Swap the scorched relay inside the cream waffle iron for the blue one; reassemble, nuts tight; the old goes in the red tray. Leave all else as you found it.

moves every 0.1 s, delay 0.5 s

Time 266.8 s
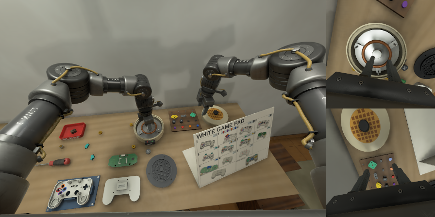C550 R558645370500600500512500401064e584545320 L478655348500600500534500406034e422559322

L517502441e550498498
L515503448500499500500e547498497
L511508456
L508512469
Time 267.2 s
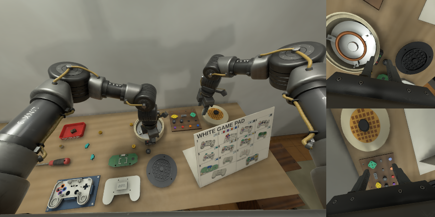C550 R558645370500600500512500401064e585545320 L486653327500600500535500406034e426558322

L504519478
L501522487
L500521493
L499514497
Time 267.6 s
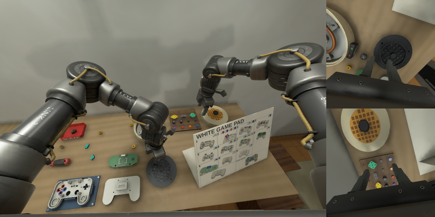C550 R558645370500600500512500401064e584545320 L492654304500600500537500407034e438558322

hold
hold
hold
L499509498
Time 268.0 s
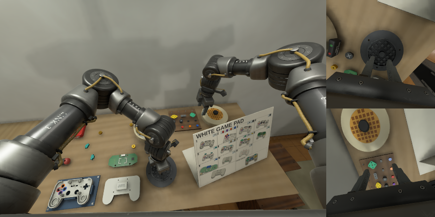C550 R558645370500600500512500401064e583545321 L495660295500600500537500407034e444565321

L499516498
L499520499
L499518499
L499513499
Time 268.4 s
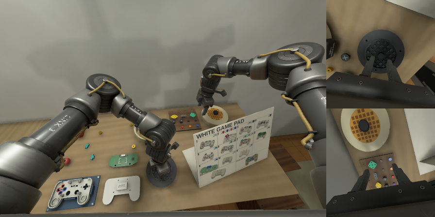C550 R558645370500600500512500401064e584545320 L496663294500600500537500407034e445568320

L499507499500501500466
L499503499501500500500
L498502498501499501500
hold
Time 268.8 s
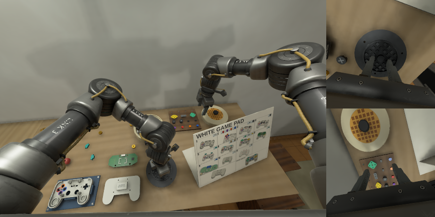C550 R558645370500600500512500401064e584545320 L496669294500600500537500407034e445572320

hold
L498501499500500500500
hold
hold
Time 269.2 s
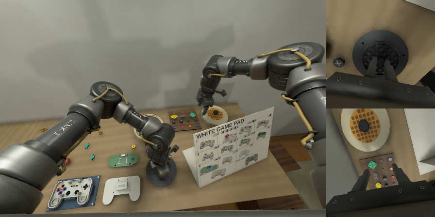C550 R558645370500600500512500401064e584545320 L496671294500600500537500407021e445575319

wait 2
L498495499
L498489499
L499480499
L499473499e511474503
L497464503500499500500e507466504
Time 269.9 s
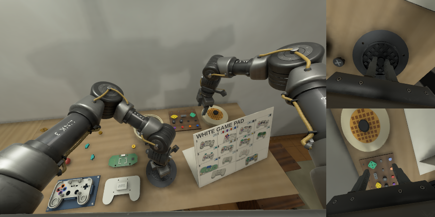C550 R558645370500600500512500401064e584545320 L496671294500600500538500407021e446575319

L494458511500498500500e501462504
L488461528501495500500e487462505
L483469544501493500500e480468504
Re497510501 L478481557500490500500e478478503
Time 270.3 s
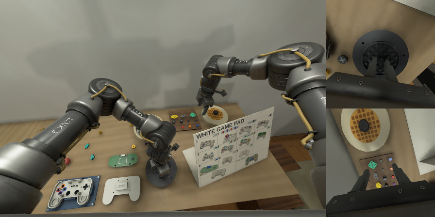C550 R558645370500600500512500401064e584545320 L496666294500600500538500407021e445572319

L476491561500490500500e484486500
L476498564500489500500e491493500
L477499563501489500500e500496500
L478500560501490500500e509498500
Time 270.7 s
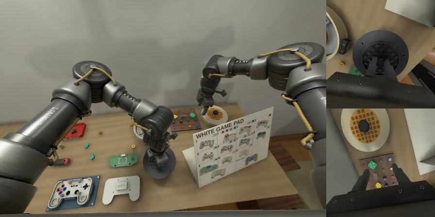C550 R558645370500600500512500401064e583545321 L493650302500600500542500409021e440558322

L479501554501491501500
L482504544501492501500
L486509533501494501500
L490515519501496500500
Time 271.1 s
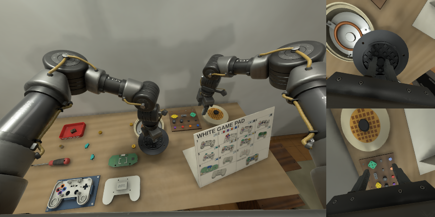C550 R558644370500600500512500401064e584545320 L486646327500600499554499416021e427551322

L493518510
L496514502
L497506498500500501500
hold
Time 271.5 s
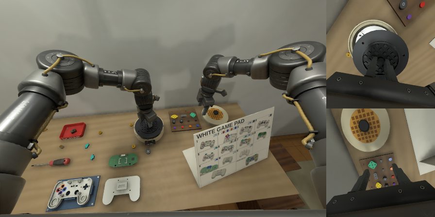C550 R558645370500600500512500401064e584545320 L478647348500600499564500423021e422550322

hold
hold
hold
L497501498
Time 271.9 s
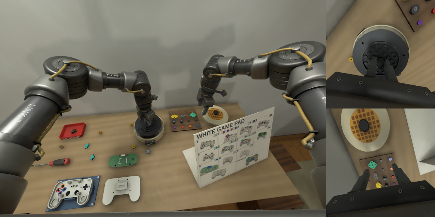C550 R558645370500600500512500401064e584545320 L477653353500600500566500425021e424555322

L497502498
L498504498
L498505497500501500500
L498505497
L498504497500500500500
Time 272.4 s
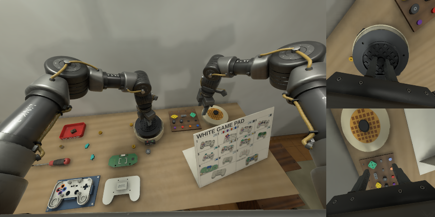C550 R558645370500600500512500401064e584545320 L477652353499600500566500425021e424555322

L498503497
L497502497
L497502497
L497502497
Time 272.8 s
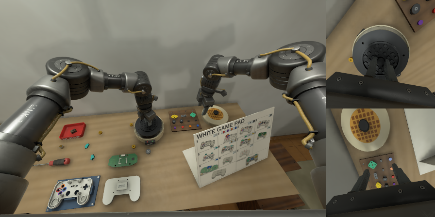C550 R558645370500600500512500401064e584545320 L477654353500600500566500425021e424556322

L498502497
L498502497
L497502497
L497502497
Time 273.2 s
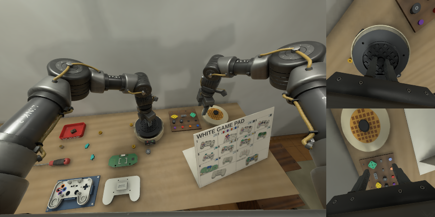C550 R558645370500600500512500401064e584545320 L477655353500600500566500425021e424556322

hold
hold
hold
L497501497
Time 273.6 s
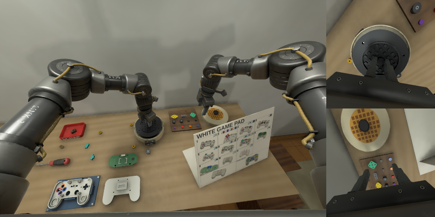C550 R558645370500600500512500401064e584545320 L477655353500600500566500425021e425557322

L497503497
L497505497
L497506498
L497506498
L497505497
L497505497
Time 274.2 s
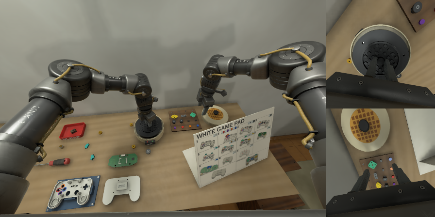C550 R558645370500600500512500401064e584545320 L477656353500600500566500425021e425557322

L497505497
L497505497
hold
L497502497500499500513
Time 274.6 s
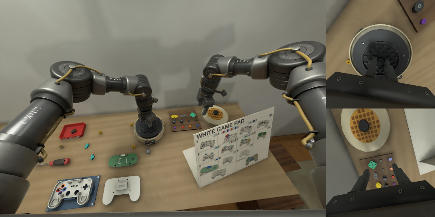C550 R558645370500600500512500401064e584545320 L477658353500600500566500425021e425559322

L497502497500500500500
hold
hold
hold
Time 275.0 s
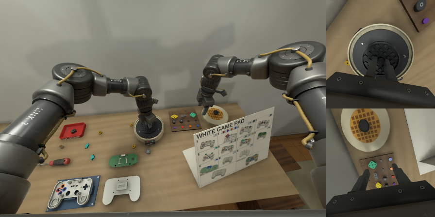C550 R558645370500600500512500401064e584545320 L477660353500600500566500425021e425560322

hold
hold
L498497497
L496491498500500501496
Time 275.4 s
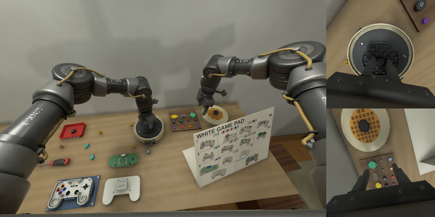C550 R558645370500600500512500401064e584545320 L477660353500600500566500425034e425560322

L489487501500496500500
L478486504500491500500
L463491509500484500500e502495500
L450497514499478500500
L442503517499474500500
L443509517500474500500
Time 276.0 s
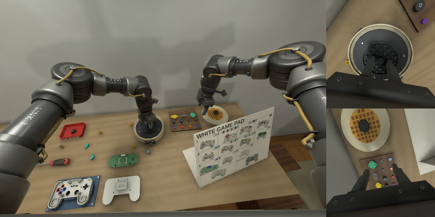C550 R558645370500600500512500401064e584545320 L477658353500600500566500425034e425559322

L454518512500480501500
L468526507500486501500
L483529502500492501500
L492526500
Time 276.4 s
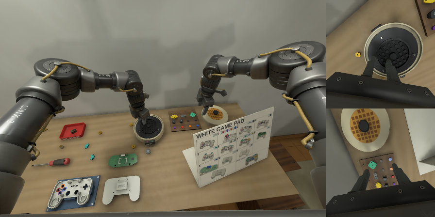C550 R558645370500600500512500401064e584545320 L465654358500600500579500439030e414556322

L497516498
L498507497500500500500
hold
hold
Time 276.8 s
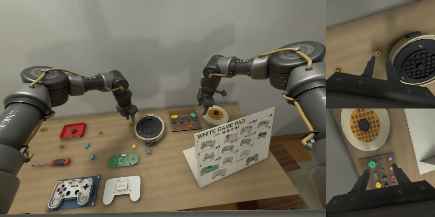C550 R559645370500600500512500401064e585545320 L448660364500600499594500465030e407561319

L497508495
L498514495500501500500
L499517495
L499514496
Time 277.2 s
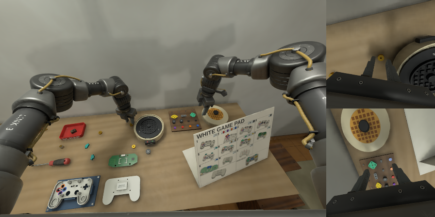C550 R558645370500600500512500401064e584545320 L445666365500600500595500468030e407566319

L498510496e533507505
L498507496500500500470
hold
hold
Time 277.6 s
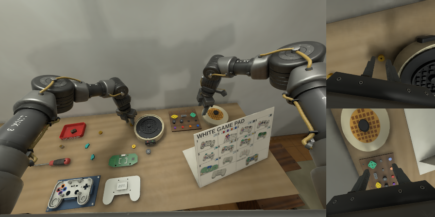C550 R558645370500600500512500401064e585545320 L445669364500600499595500468030e407568319

L497501496
hold
hold
hold
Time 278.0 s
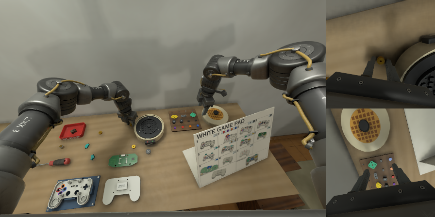C550 R558645370500600500512500401064e584545320 L445673364500600500595500467030e409570318

hold
hold
hold
L498497497
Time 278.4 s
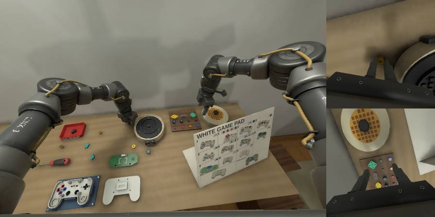C550 R558645370500600500512500401064e585545320 L445673364500600500595500468019e409570319

L498493497
L497488497
L498484496500499500500
L499477497
L503471497499498501500
L513468499499494501500
L524470501499489500500
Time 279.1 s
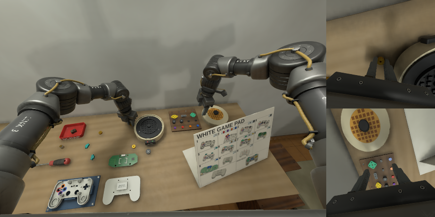C550 R558645370500600500512500401064e584545320 L446672364500600500595500468019e408569319

L537480503500484500500
L547491501499481501500e577502509
L549500498499482501500e583507507
L543502496499485500500e578509503
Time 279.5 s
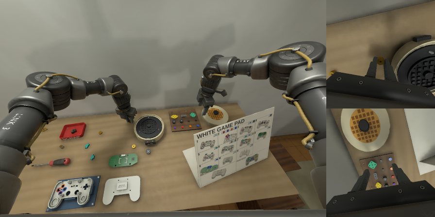C550 R558645370500600500512500401064e585545320 L446663364500600500595500469019e406564319

L532504493499489500500
L522505490498493500500
L512504487
hold
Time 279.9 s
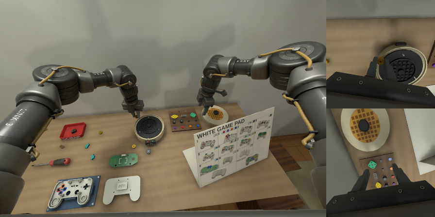C550 R559645370500600500512500401064e585545320 L461653366500600499599500489019e417560322

hold
L504505481498505500500
hold
hold
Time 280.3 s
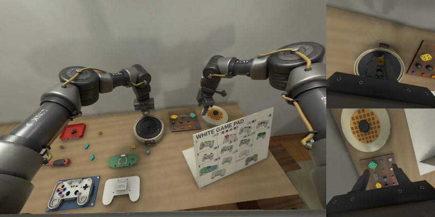C550 R558646370500600500512500401064e583545320 L473654369499600499600501509019e430562322

L504504481
L504505481
L503508481
L504510480
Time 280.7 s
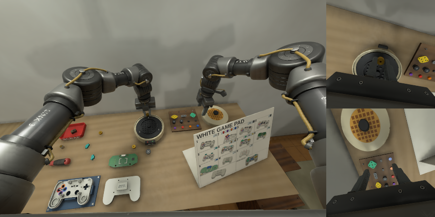C550 R558645370500600500512500401064e584545320 L475654370500600500599500512019e432563322

L504511480
L504511480
L504511481497505500500
L504510481
